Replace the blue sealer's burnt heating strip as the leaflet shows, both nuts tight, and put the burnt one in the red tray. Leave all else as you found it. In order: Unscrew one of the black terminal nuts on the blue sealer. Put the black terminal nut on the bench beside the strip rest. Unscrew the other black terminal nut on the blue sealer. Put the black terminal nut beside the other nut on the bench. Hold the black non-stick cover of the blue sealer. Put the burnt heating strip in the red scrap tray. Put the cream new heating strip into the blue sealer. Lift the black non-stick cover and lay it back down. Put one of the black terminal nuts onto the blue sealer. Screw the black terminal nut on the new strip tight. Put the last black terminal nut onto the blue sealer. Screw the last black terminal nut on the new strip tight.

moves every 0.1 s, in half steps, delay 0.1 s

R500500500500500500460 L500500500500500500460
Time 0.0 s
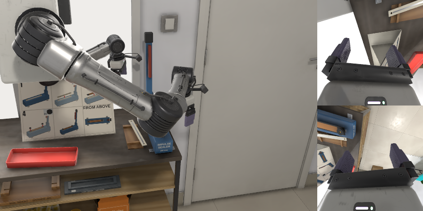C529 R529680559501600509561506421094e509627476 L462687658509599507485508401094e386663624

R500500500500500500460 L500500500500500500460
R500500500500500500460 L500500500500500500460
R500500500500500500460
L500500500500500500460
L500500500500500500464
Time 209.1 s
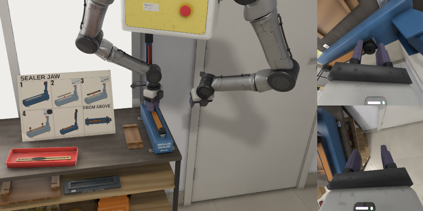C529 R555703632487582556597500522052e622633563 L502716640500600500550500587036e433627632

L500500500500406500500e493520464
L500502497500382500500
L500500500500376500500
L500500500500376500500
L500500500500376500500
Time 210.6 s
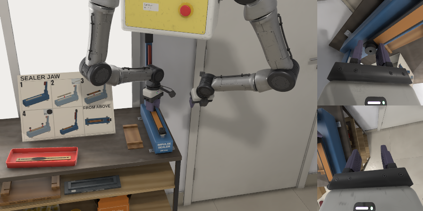C529 R555703632487582556597500522052e622632564 L502716639500600500448500415036e446644587

L500500503502376501500
L501500498502376501500e575500442
L501500498500378500500
L502498501500386500500
L502498501502426501500
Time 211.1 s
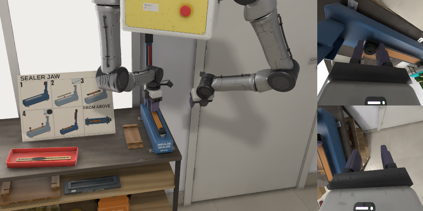C529 R555703632487582556597500522052e622633563 L502716640500600499553499415036e464645572

L503500500502472501500
hold
hold
hold
L500500500500500500500
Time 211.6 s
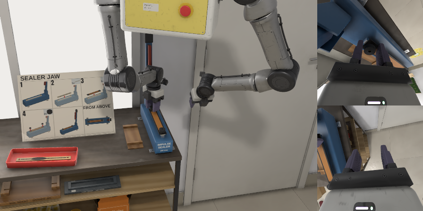C529 R555703632487582556597500522052e622633563 L502716639500600500570500429036e471644569

L499500502500500500480e492500504
hold
hold
hold
hold
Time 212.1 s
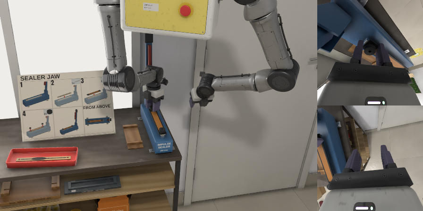C529 R555703632487582556597500522052e622632563 L502716640500600500570500429030e470644569

hold
hold
hold
L501500498500524500500
L501500498500564500500
L500500500500596500500e433508535
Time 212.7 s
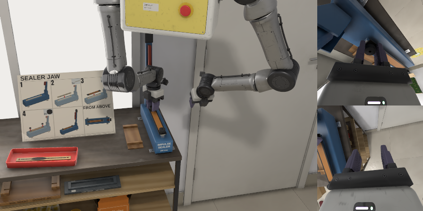C529 R555703632487582556597500522052e622632563 L502716640500600500566500425026e469644570

L500500500500608500500
L500500500500610500500
L500500500500608500500e432496555
L500500503500608500500
L500498503500610500500
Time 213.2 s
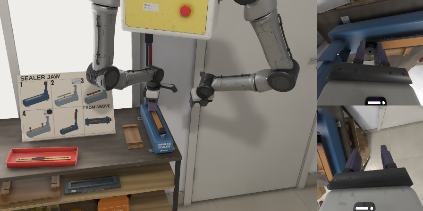C529 R555703632487582556597500522052e622633563 L502716639500600500480500402026e452645580

L500498503500610500500
L500498503500608500500e454486566
L502498504500608500500
L502498504500608500500
L502498504500610500500
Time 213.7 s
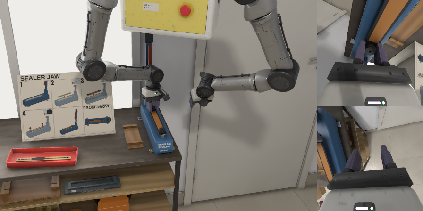C529 R554703632487582556597500522052e622632563 L502716639500600500407500462026e439642596

L502498504500610500500
L503498505500608500500
L503498505500608500500e485476565
L503498505501600498500
L505498504501584498500
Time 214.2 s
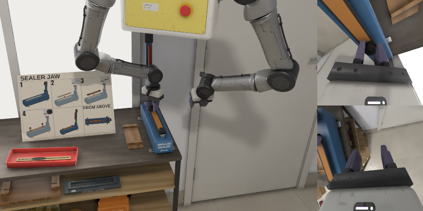C529 R554703631487582556597500522052e622632563 L502716639500600499417500556026e433637611

L505498504501572498500
L505498504501568498500
L505498504501568498500
L504498501500568500500
L503498503500564500500
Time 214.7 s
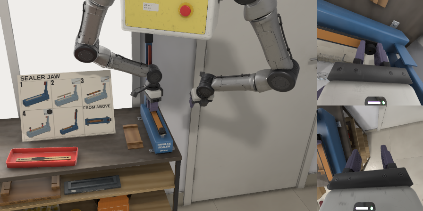C529 R554703632487582556597500522052e622632563 L502716639500600500469500595026e432632621

L503498503500556500500
L502498501500548500500
L499498502500544500500
L499498502501542498500
L499498502501542498500e503486525
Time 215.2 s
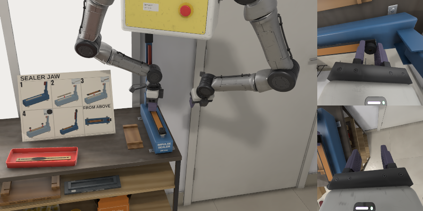C529 R555703632487582556597500522052e622632563 L503716639500600499515501599027e433630627

L500498503500542500500
L500500503502544501500
L502500501502536501500
L500500503500520500500
hold
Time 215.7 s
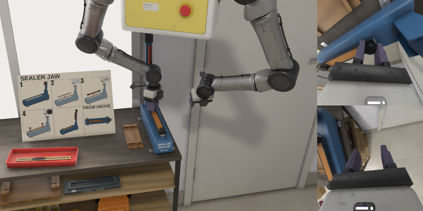C529 R555703631487582556597500522052e622632563 L502716639500600500547500588027e433627632

hold
L500500503500502500523
hold
hold
hold
hold
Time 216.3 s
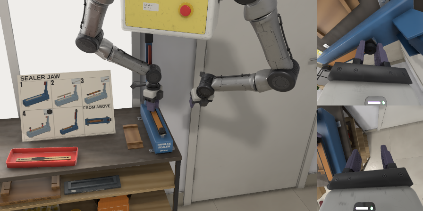C529 R555703631487582556597500522052e622632563 L502716640500600500550500587032e433627632

hold
hold
hold
L500496500
L500482500
L500466500503500500500
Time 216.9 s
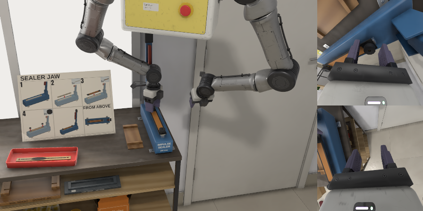C529 R555703632487582556597500522052e622632563 L502716640500600500550500586050e433626633

L501452498507500495500
L504444495514500489500
L504434485530500478500
L506426471544500468500
L507428454550500463500
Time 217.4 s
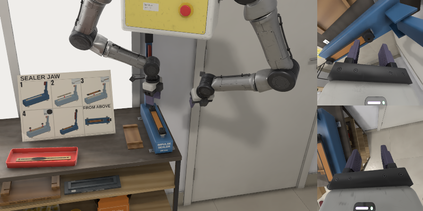C529 R555703632487582556597500522052e622632563 L503703639508599512550486586050e425623632

L509438448547500464500
L509456454537500471500
L506472467526500480500
L504488483513500490500
L501496493505500497500
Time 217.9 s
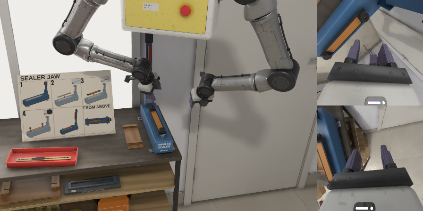C529 R555703632487582556597500522052e622632564 L505689628532583545541445573050e413624617

L500500500
hold
hold
hold
hold
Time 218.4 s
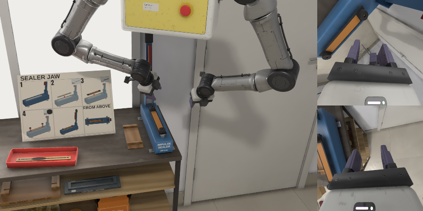C529 R555703632487582556597500522052e622632563 L505689627534582547540443572050e413625616

hold
hold
hold
hold
hold
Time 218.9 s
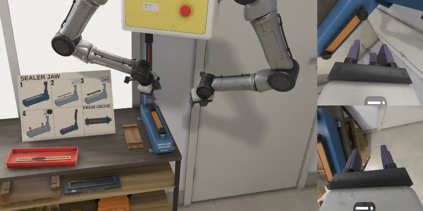C529 R555703632487582556597500522052e622632563 L505689627534582547540443572050e413625616

done
